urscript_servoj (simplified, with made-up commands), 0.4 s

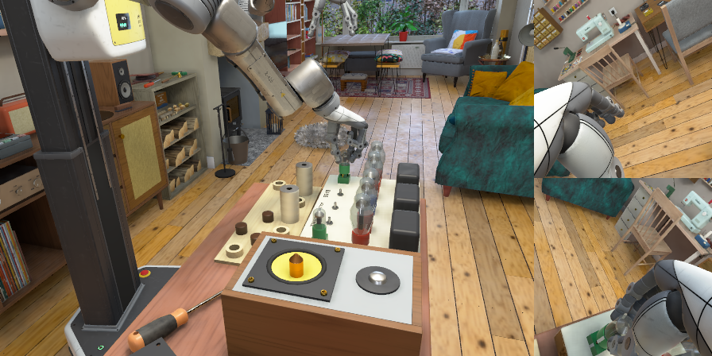R joints 71 47 -108 91 27 -28 81, 699 -153 121, 0 0 -100, 91 42 0, 16, tips 15 31 134, 25 64 136, 6 64 135, -11 47 60. L joints 58 46 -45 116 44 -95 65, 677 167 397, 0 0 -100, -100 0 0, 104, tips 9 10 133, 25 -112 135, 7 -113 135, -11 -113 131. Torso joints 858. Camera 607 -1113 488, -11 91 -40, 99 9 -5
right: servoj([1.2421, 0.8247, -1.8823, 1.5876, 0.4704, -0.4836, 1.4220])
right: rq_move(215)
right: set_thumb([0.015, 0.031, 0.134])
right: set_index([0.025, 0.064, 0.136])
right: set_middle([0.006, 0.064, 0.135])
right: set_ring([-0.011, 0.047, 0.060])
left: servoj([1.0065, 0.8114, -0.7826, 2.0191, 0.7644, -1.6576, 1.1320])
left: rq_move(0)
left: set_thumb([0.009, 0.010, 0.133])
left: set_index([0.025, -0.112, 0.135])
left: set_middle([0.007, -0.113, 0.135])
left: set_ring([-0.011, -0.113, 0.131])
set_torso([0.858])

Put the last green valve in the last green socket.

right: servoj([1.2212, 0.8113, -1.8757, 1.5606, 0.4608, -0.4749, 1.4191])
right: rq_move(252)
right: set_thumb([0.017, 0.053, 0.127])
right: set_index([0.023, 0.049, 0.130])
right: set_middle([0.006, 0.057, 0.132])
right: set_ring([-0.011, 0.046, 0.060])
left: servoj([1.0076, 0.8097, -0.7836, 2.0132, 0.7648, -1.6552, 1.1294])
